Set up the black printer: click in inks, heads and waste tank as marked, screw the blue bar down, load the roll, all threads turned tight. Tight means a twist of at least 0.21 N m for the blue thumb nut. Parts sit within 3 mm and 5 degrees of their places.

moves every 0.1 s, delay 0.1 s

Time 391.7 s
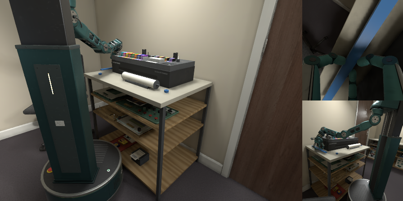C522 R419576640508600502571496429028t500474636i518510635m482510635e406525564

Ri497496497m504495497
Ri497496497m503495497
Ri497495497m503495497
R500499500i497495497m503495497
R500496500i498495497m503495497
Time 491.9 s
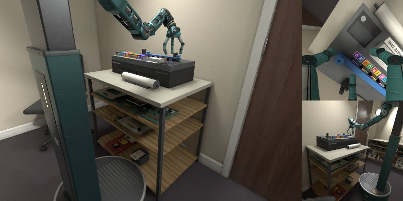C522 R533530532508600498410508542093t500445653i547527653m452527653e480506492

R452505480505476496500
R446507478505474495500
R442510476504472494500
R441514476503469493500
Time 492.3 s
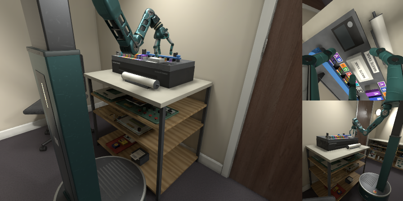C522 R514532525514599507402513512093t500445653i548527653m452528653e464524477

R442518478502468492500
R446524482500468492500
R452529486498468493500
R461532493497470495500
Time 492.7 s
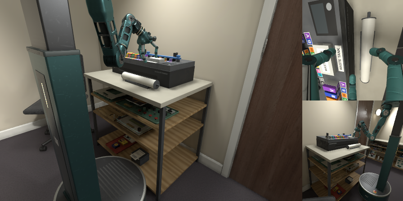C522 R488542517521597516411525462093t500445653i548527653m452528653e448535453

R471534500497473497500
R480534505497478499500
R486533506497483499500
R492528504498490499500
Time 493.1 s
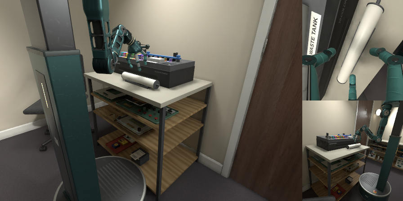C522 R479554518519597518428526436093t500445653i548528653m452528653e445536439

R496522501500495500500
R499512500
R500505500
hold
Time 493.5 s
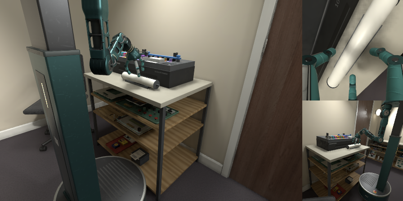C522 R477562518518597518432526431093t500445653i548528653m452528653e444536436

R500500500
hold
R500500500
R500502500
R500508500
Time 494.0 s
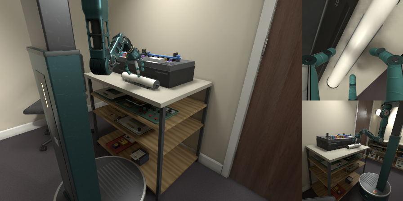C522 R477562518518597519432526431093t500445653i548528653m452528653e444536435

R500513500
R500515500
R500514500
R500515500
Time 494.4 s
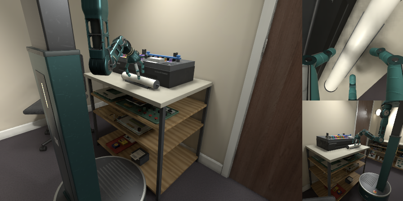C522 R477567518518597518432525431093t500445653i548528653m452528653e444536434

R500515500
R500515500
R500514499
R500510500
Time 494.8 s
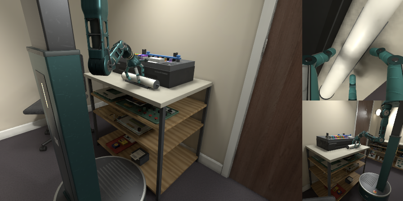C522 R477574518518597518432525431093t500445653i548528653m452528653e443536432

R500506500
hold
R500501500
hold
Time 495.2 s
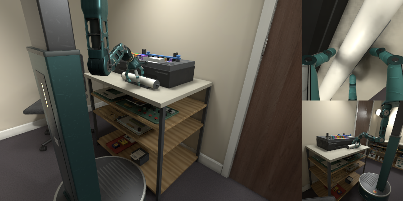C522 R477576518518597518432526431093t500445653i548528653m452528653e443536432

Rt500506500i495497500m505497500
Rt500512500i490494500m510494500
Rt500512500i490494500m510494500
Rt500499500i490494500m510494500
Ri490494500m510494500
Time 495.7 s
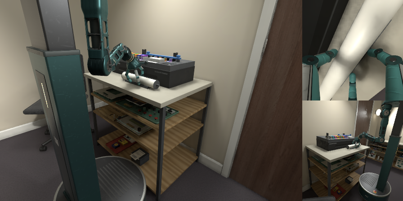C522 R477576518518597518432525431081t500450653i542524653m458524653e443536432

Ri489494499m511494499
R501500501t500504499i497498499m503498499
Rt500515498i487493496m513493496
Rt500526495i476486490m524486490
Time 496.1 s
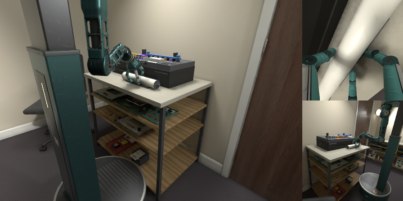C522 R477576518517597518432525431074t500446653i536521653m464521653e443536432

Rt500533492i468481485m532481485
Ri473484487m526485487
Rt500535490i477487489m525486488
Rt500535491i478487489
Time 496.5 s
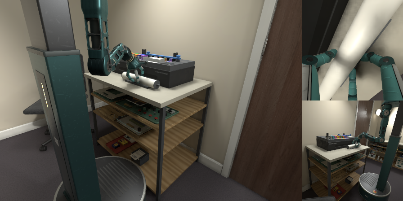C522 R478576518518597518432525431052t500450652i523513648m477513648e443536432

hold
R500498500
R500495500
R500490500
R500485500
R500480500
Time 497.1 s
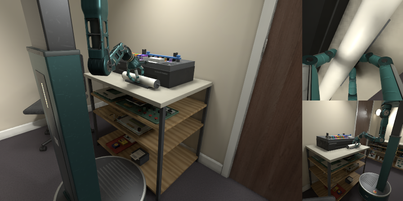C522 R478574518517597518432525431050t500449652i521512648m479512648e443536432

R500474500
R500478500
R500488499
hold
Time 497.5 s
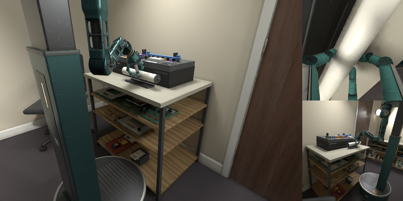C522 R478566518517597518432525431050t500449653i521512648m479512648e444536434

hold
R500496500
R500484500
R499469502501501499500
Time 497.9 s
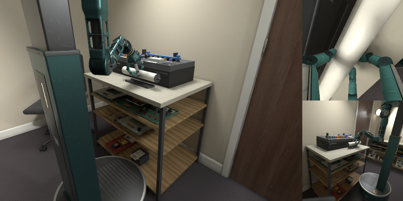C522 R478565518517597518432525431050t500449653i521512648m479512648e444536435

R499456508502501498500
R498450514503500498500
R500446523504500498500
R503447531505502498500
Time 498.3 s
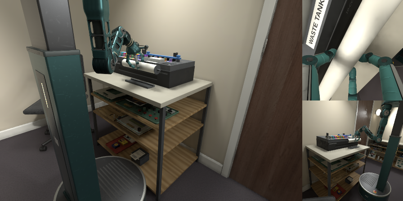C522 R477547522519596521432528432049t500449653i521512648m479512648e446535448

R509453540505503499500
R515460546504502500500
R521469550502502500500
R524476553500502500500
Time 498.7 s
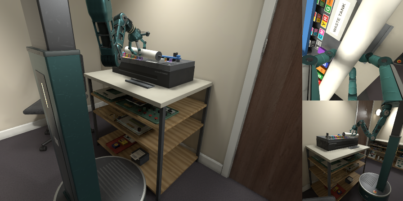C522 R483529540521594526430533436049t500449653i521512648m479512648e451528473

R526483554499502500500
R528486555499501500500
R528489556498500499500
R529490556498499499500
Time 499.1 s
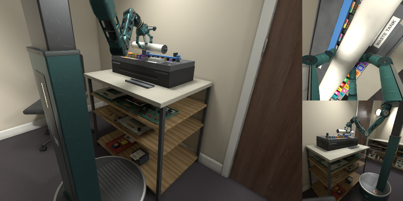C522 R495523562521595522429530437049t500449653i521512648m479512648e459515492

R528491554
R527491551500498499500
R524492544501497499500
R520493537
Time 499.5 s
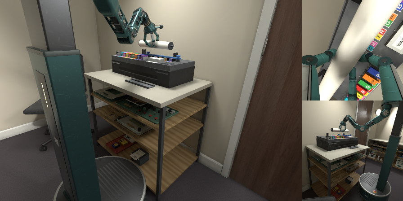C522 R507520584521596519430528434049t500449653i521512648m479512648e466498506

R515498530503498499500
R512502523503498498500
R507511513502498499500
R503514506
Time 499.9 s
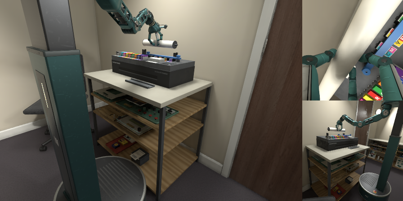C522 R514521595521595521432530433049t500449653i521512648m479512648e469489511

R500511501
hold
hold
R499498499
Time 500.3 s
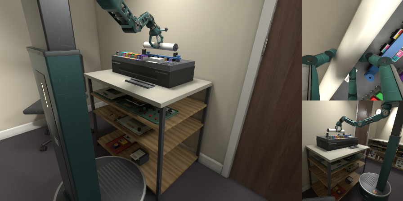C522 R514525596521595522433530432049t500449653i521512648m479512648e469490510

hold
hold
R499498500
R498500500
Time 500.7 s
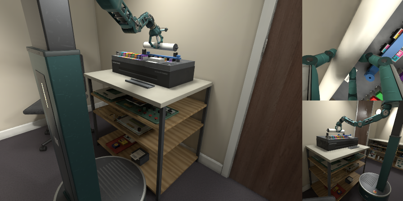C522 R514525596521595522433530432049t500449653i521512648m479512648e469490510

R498502500
R498503500500500499500
R498504500
R499503500
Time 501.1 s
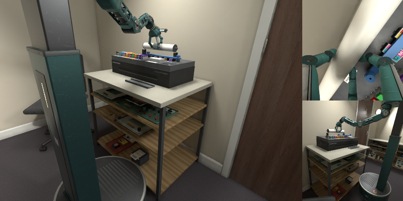C522 R513527596521595522433530432049t500449653i521512648m479512648e468490510

R500503499
R500503499
R500504499
R500503499
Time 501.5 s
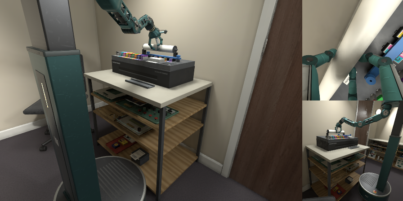C522 R513530596521595522433530432049t500449653i521512648m479512648e468491510

R500503499
R500503499
R499504499
R499503499
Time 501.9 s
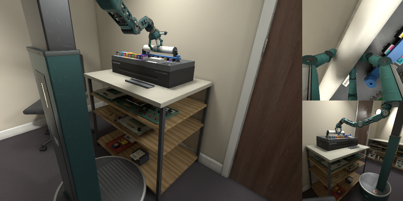C522 R513532596521595522433530432049t500449653i521512648m479512648e468491510

R499503499
R500503500
R500504499
R500503499
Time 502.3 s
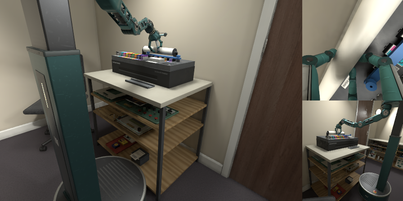C522 R513534596521595522433530432049t500449653i521512648m479512648e468491509

R500503499
R500502500
R500503500
R499503500
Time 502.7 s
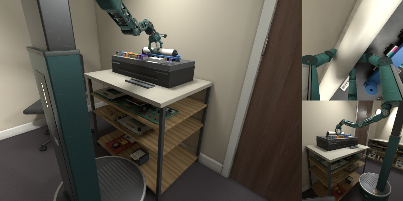C522 R513536596521595522433530432049t500449653i521512648m479512648e468492509

R500504500
R500504500
R500502499
hold
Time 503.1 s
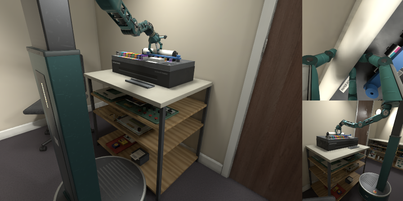C522 R513538596521595522433531432049t500449653i521512648m479512648e468492509

hold
R500501500t500533492i484491492m516491492
Rt500519497i500500501m500500501
Rt500502499i520511504m480511504
Rt500496500i527515504m473515504
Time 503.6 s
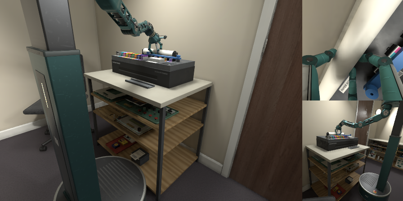C522 R513538596522595522433531432052t500448653i522513649m478513649e468492509

Ri528516502m472516502
Rt500495500i515509500m485509500
Rt500498500i505503500m495503500
R500499499i499500500m501500500
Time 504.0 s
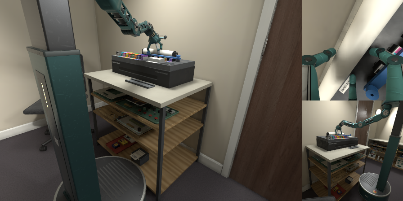C522 R513539596522595522433531433097t500444652i549529652m451529652e468492509

R500498499t500501500
R501496500
R501492500
R500486500
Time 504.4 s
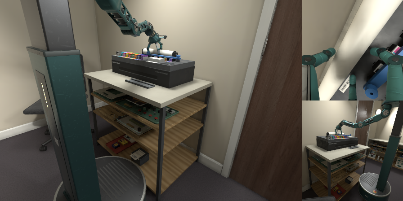C522 R513537596522595522433531433095t500445652i548528652m452528653e468492509

R500487500
hold
hold
R500500500
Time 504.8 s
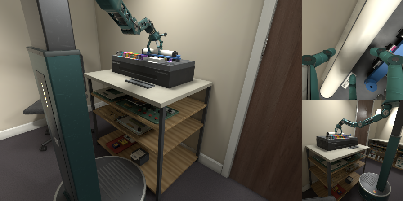C522 R513534596522595522433531433095t500445652i548528652m452528653e468491509

hold
R500491500t500494500i505503500m495503500
R500477499
R498466493
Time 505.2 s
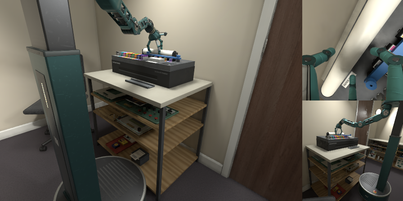C522 R513530596522595522433531432103t500441652i552530653m448530653e468491510

R493466482500501500500
R488472469499502501500
R484478459
R483482453
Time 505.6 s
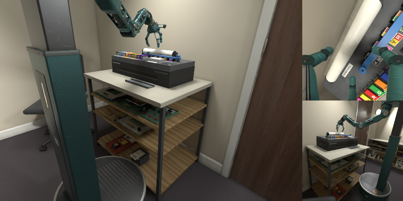C522 R508516583522595522432531434106t500439652i553531652m447531653e466499505

R483485453
R484486456499499500500
R486488462
R488490468499499500500
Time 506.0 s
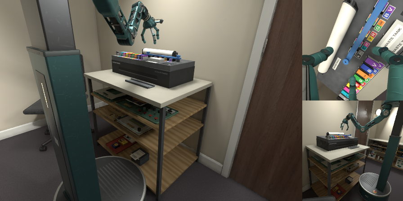C522 R502511567522595522432531433106t500439652i553531652m447531653e463508498

R490492475
R493495483
hold
R500500498
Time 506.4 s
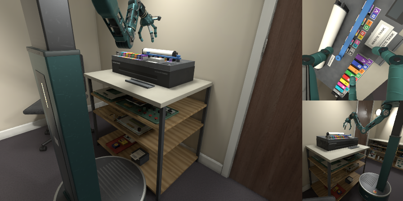C522 R498509560522595522433531433106t500439652i553531652m447531653e462511496

R501500500500500500500
hold
R500500500
hold
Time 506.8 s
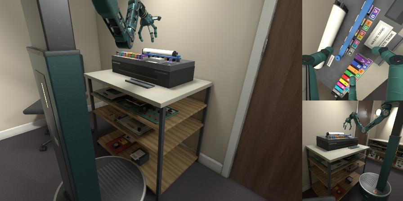C522 R499509560522595522433531433106t500439652i553531652m447531653e462511496

hold
hold
hold
hold
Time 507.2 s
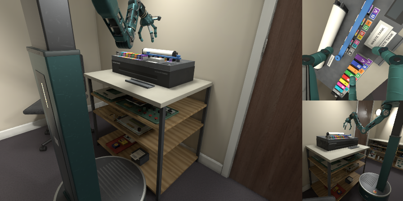C522 R499509560522595522433531433106t500439652i553531652m447531653e462511496

hold
hold
hold
hold
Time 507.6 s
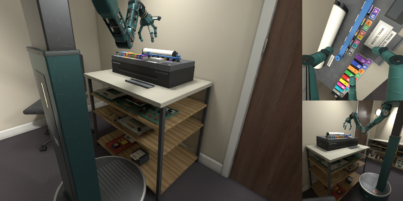C522 R499509560522595522433531433106t500439652i553531652m447531653e462511496

done
